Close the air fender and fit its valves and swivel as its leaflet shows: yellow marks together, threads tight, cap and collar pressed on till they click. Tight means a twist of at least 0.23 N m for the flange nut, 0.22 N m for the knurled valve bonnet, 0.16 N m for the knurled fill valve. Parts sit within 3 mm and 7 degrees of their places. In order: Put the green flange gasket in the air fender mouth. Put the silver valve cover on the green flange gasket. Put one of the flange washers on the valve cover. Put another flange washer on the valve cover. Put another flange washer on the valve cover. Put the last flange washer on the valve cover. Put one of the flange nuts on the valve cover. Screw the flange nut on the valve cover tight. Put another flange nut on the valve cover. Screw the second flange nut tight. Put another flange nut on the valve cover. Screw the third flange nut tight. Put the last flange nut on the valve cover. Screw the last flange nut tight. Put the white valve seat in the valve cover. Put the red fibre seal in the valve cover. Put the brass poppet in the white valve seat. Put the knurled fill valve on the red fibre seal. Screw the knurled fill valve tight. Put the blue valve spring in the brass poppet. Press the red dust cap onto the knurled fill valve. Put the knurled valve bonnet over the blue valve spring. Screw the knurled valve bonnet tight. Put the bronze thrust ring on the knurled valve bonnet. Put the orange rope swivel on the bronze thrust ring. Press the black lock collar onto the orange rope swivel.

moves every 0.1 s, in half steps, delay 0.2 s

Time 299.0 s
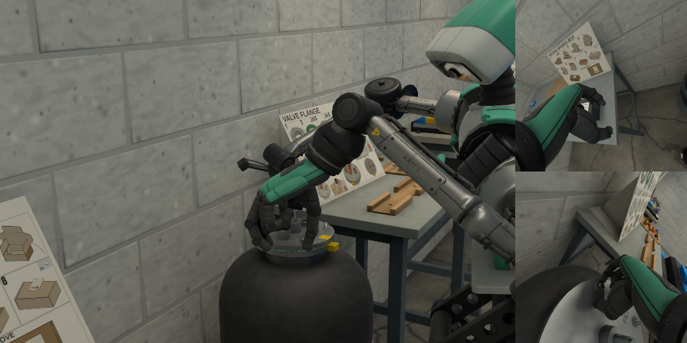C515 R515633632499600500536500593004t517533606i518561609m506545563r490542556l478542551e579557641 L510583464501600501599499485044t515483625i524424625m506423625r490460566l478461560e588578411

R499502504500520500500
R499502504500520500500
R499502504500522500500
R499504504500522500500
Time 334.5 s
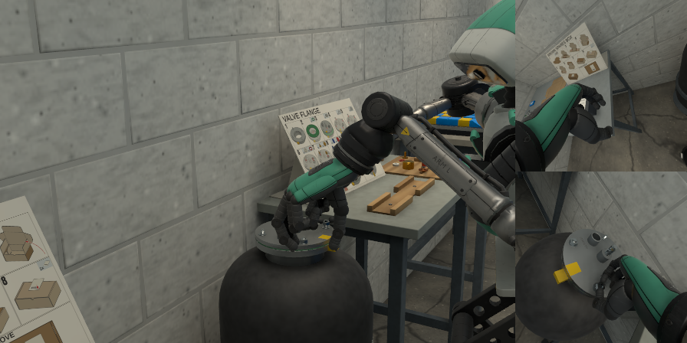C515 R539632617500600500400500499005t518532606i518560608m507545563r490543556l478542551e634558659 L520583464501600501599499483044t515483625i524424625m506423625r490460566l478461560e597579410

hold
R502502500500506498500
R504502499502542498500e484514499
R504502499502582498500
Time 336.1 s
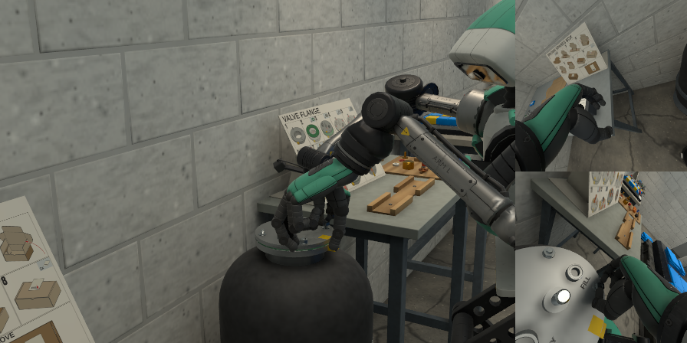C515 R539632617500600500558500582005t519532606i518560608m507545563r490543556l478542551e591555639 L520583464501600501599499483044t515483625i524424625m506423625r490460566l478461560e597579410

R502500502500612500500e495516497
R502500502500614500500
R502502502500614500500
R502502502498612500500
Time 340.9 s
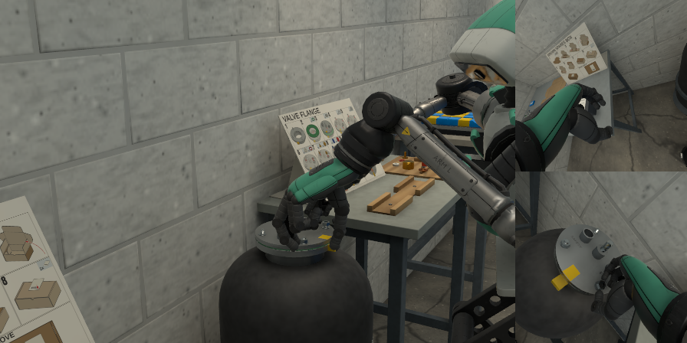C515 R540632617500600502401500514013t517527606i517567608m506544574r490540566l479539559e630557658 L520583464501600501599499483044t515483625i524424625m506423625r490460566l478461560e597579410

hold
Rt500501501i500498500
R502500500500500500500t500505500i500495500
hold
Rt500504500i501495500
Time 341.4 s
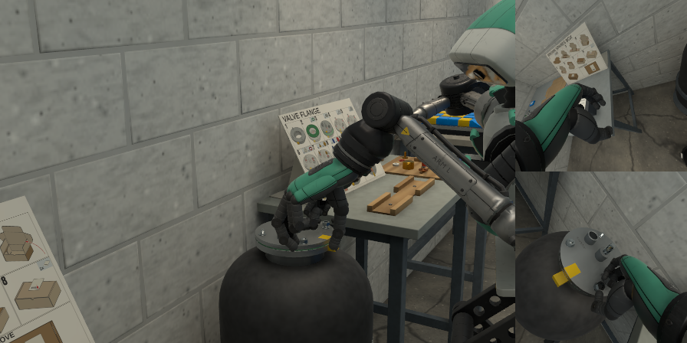C515 R539631617499600500400499508013t517527606i517567608m506544574r490540566l479539559e633557658 L520583464501600501599499483044t515483625i524424625m506423625r490460566l478461560e597579410

hold
Ri500500499
Rt500501500i500500499
Rt500502500
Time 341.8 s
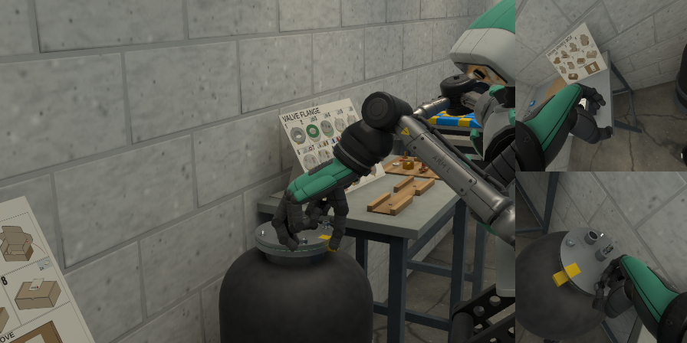C515 R539631617499600501400499508006t517532606i518562608m507544574r490540566l478539559e633557658 L520583464501600501599499483044t515483625i524424625m506423625r490460566l478461560e597579410

Rt500503500
Rt500503500
Rt500503500
Rt500500499i500498499
Rt501502498i501495498m500500497r500500498l500500498
Rr500500497
R500500500500502500500m500500497l501500497
R500500500500536500500t500504498i500495498m500500497r500500497
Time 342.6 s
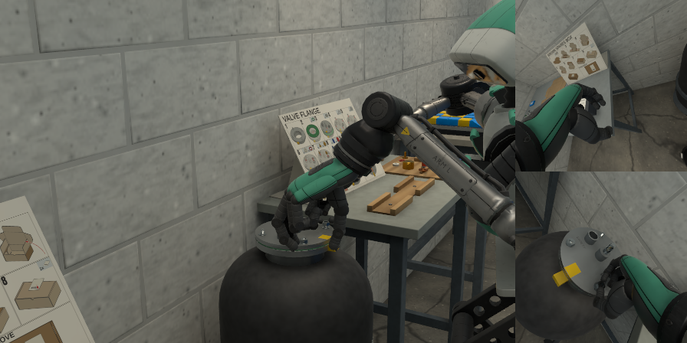C515 R539631617499600501400499508004t518534606i518563608m507544573r490540565l478539558e633557658 L520583464501600501599499483044t515483625i524424625m506423625r490460566l478461560e597579410

R502500500500578498500t500505498i501494498m500500497r500500497l501501498
R502500500500604500500m500500497l500501498
R500502500500612500500i501494497m500500497r500500497l500500498
R500502500502612500500m500500497l500500498
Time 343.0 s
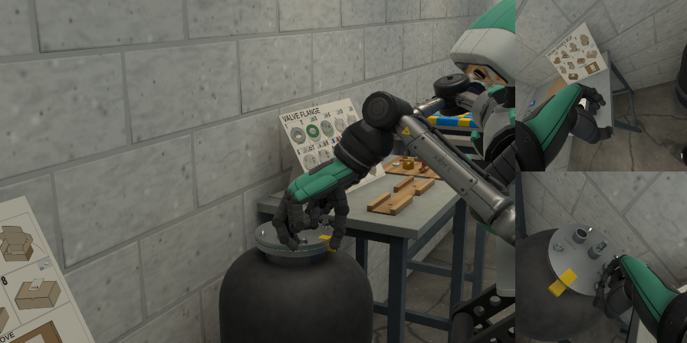C515 R539631617500600500409500542004t518535606i518562608m507544569r490540561l479540555e628557658 L520583464501600501599499483044t515483625i524424625m506423625r490460566l478461560e597579410

R502502500502612498500m500500497r500501497l500501498
R502500502502612498500m500500497l500501498e408508451
R502500502502612498500t500506497r500501498l500501498
R502502500502610498500e429496449
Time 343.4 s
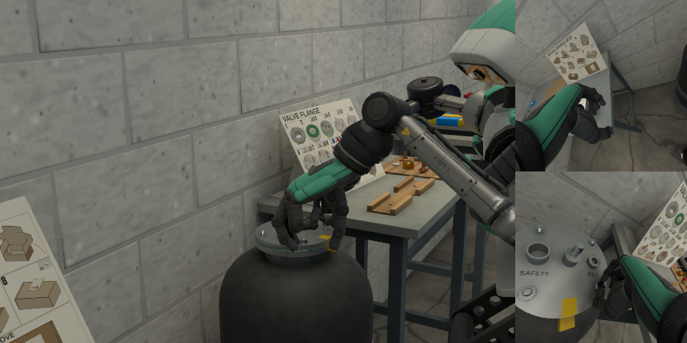C515 R539632617500600500466500594004t518534606i518562608m507544565r490541558l478541553e608558651 L520583464501600501599499483044t515483625i524424625m506423625r490460566l478461560e597579410

R502502500500610498500m500501498r499501499e436470444
R502500502500612498500e447466449
R502500502500612500500e461484460
R502500502502612500500r500502499
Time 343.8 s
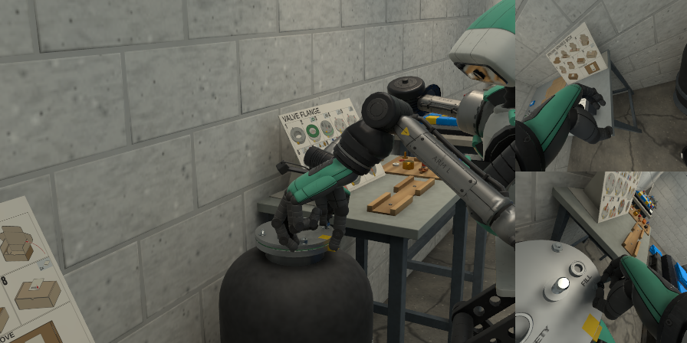C515 R539632617500600500543500590005t518533606i518561607m507545563r490542557l478541551e593557641 L520583464501600501599499483044t515483625i524424625m506423625r490460566l478461560e597579410

R502500502500610500500
R502500502500610500500
R502500502500612500500e510522512
R502502502500612500500
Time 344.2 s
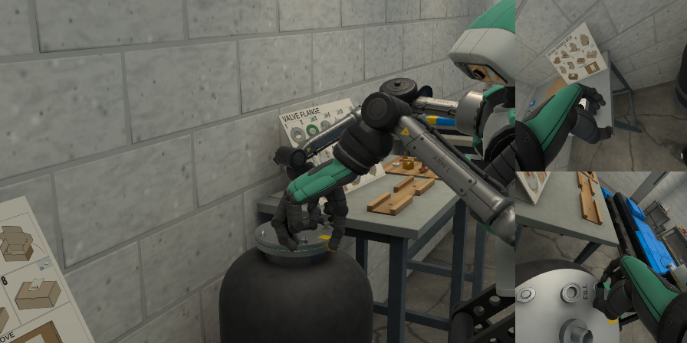C515 R539632617500600501595499533005t517533606i518561607m507545562r490543556l478541551e587557635 L520583464501600501599499483044t515483625i524424625m506423625r490460566l478461560e597578410

R502502502500610500500
R504502503500610502500
R504502503500612502500
R504502503500612502500
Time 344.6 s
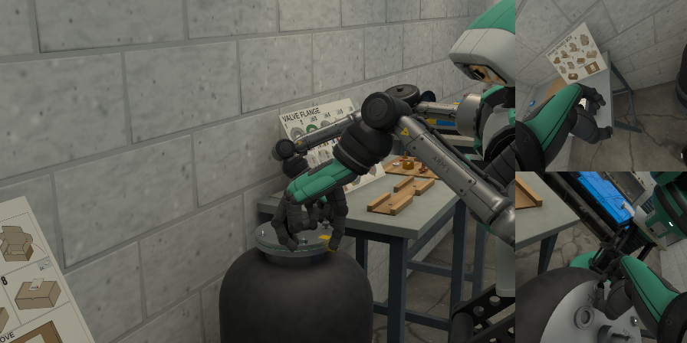C515 R539632617501600501590499456005t517533606i518561607m507545562r490543556l478541551e590561639 L520583464501600501599499483044t515483625i524424625m506423625r490460566l478461560e597579410

R504500503500612502500
R504500503500612502500
R504500503500612502500
R504502503499610504500
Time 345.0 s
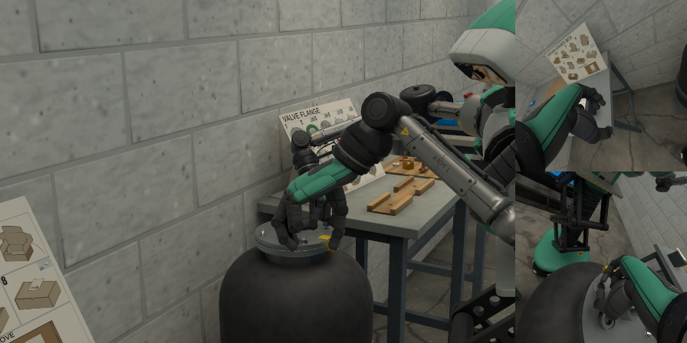C515 R539632617501600501531501405005t516533606i518561607m507545562r490543556l478541551e604563649 L520583464501600501599499483044t515483625i524424625m506423625r490460566l478461560e597579410

R504500501499608504500e594486531
R502500500497576504500
R502500500497534504500
hold
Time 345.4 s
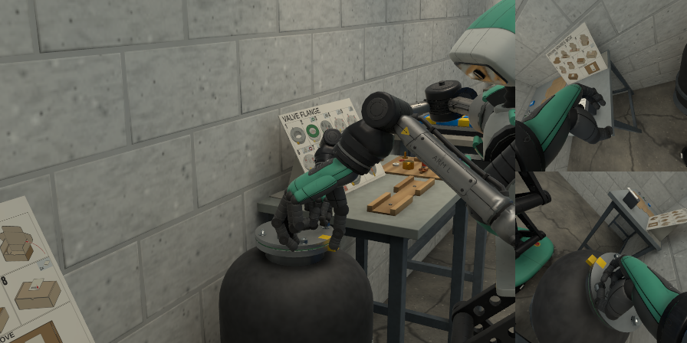C515 R539632617501600500457501410005t516534606i518562607m507545562r490543556l478541551e622561657 L520583464501600501599499483044t515483625i524424625m506423625r490460566l478461560e597578410

hold
R500500500500494500500t503505498i501496499
R500500500500486500500t501502499i500498499
R500498500500468500500t499500500i500501500
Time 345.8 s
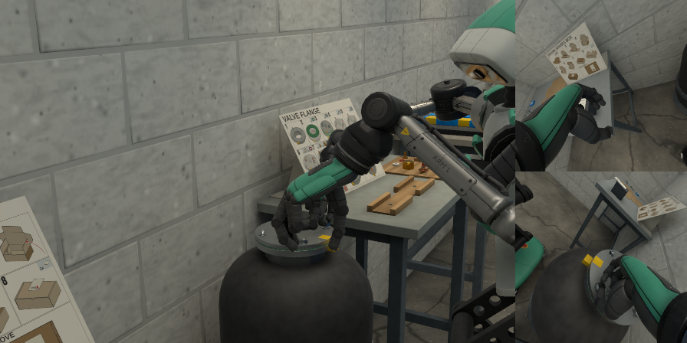C515 R539632617500600499451499413005t516534606i518562607m507545562r490543556l478541551e626560658 L520583464501600501599499483044t515483625i524424625m506423625r490460566l478461560e597578410

R500498498500448500500t499499500
R500496500500424500500t499497500i500502500
R498494500500406500500t500497501i500503500
R498494500500394500500t500495501i499503500m500499503r500498502l500499501
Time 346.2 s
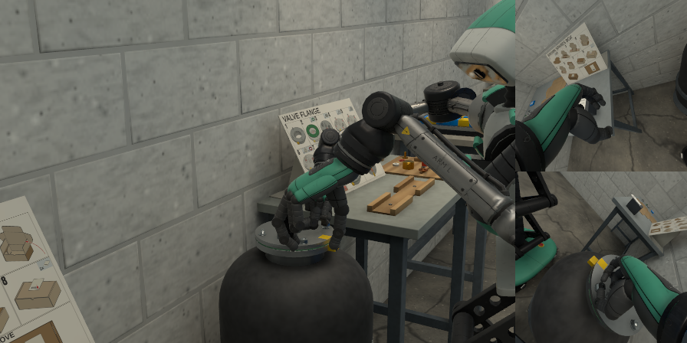C515 R539632617500600499477500403006t516533606i518562607m507545562r490543556l478541551e621561656 L520583464501600501599499483044t515483625i524424625m506423625r490460566l478461560e597578410

R498494498500392500500t501496500m500498507r500499503l501497503e413500454
R500496498500392500500i500502500m500499509r500498506l501498505
R500496500502392500500i500501500m500499507r500499504l500499503
R500498500502392500500m500500505l500500502
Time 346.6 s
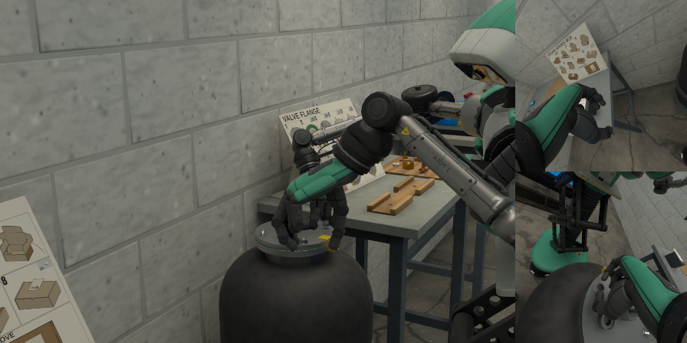C515 R539631617500600499548499413011t516528606i517566608m507543567r490542558l478539553e605563649 L520583464501600501599499483044t515483625i524424625m506423625r490460566l478461560e597579410

R500500500502394500500r500500502l500500502e450488455
R500500502502394498500
R500498502502392500500m500501501r500500502e466468465
R502498500502392500500r500500502l501500502
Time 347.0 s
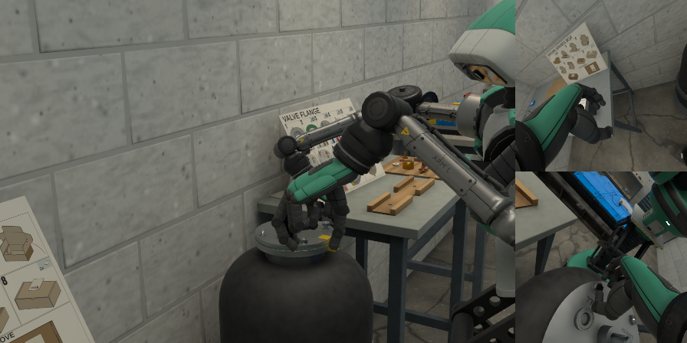C515 R539631617500600499595500470012t517528606i517566607m507543573r490541562l478539557e592562640 L520583464501600501599499483044t515483625i524424625m506423625r490460566l478461560e597579410

R502498500502392500500r500500502e489462484
R502500502502392500500r500500502
R500498502502392500500l500500501
R500498502500394500500r500499501
